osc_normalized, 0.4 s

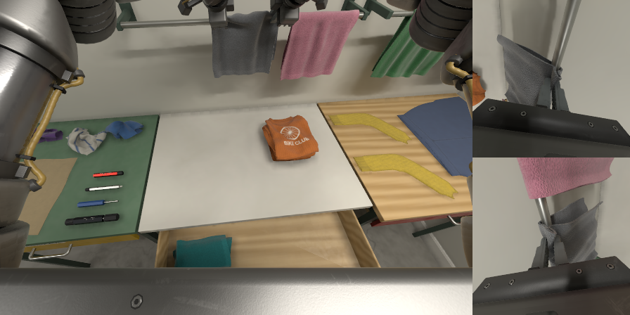R 847 -123 1336, 77 21 -60, -60 -7 -80, 11. L 827 50 1337, 80 -2 -60, 60 7 80, 6. Base. Head 0 54. Camera 123 0 1556, 58 0 -81, 0 -100 0

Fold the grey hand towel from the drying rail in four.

[-0.195, -0.024, 0.243, 0.000, 0.000, 0.000, 0.93, -0.195, -0.026, 0.247, 0.000, 0.000, 0.000, 1.00, 0.000, 0.000, 0.000, 0.000, 0.000]
